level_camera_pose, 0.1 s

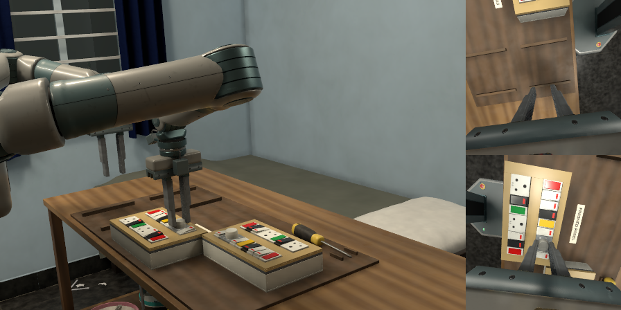R -160 459 1292, 0 100 0, 84 0 55, 28. L -384 409 1620, 0 100 0, -84 0 -55, 40. Base. Camera 544, -1 23 97, 100 6 0
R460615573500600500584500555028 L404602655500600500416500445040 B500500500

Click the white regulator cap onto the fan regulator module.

R460615573500600500584500555019
